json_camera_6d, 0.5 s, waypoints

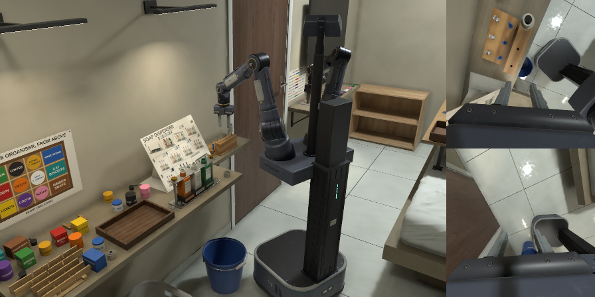R 597 -306 2550, 2 91 41, 59 32 -74, 55. L 7 -137 2210, 2 92 40, 95 10 -29, 39. Base. Camera 982, -2 -91 -41
{"right": {"position": [0.597, -0.306, 2.550], "rotation": [0.804, -0.259, 0.535, 0.594, 0.321, -0.738], "gripper": 0.055}, "left": {"position": [0.007, -0.137, 2.210], "rotation": [0.307, -0.388, 0.869, 0.951, 0.105, -0.290], "gripper": 0.039}, "base": [0.000, 0.000, 0.000]}

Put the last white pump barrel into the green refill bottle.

{"right": {"position": [0.598, -0.306, 2.550], "rotation": [0.804, -0.258, 0.535, 0.594, 0.321, -0.738], "gripper": 0.055}, "left": {"position": [0.050, -0.183, 2.327], "rotation": [0.584, -0.343, 0.736, 0.812, 0.222, -0.540], "gripper": 0.039}, "base": [0.000, 0.000, 0.000]}
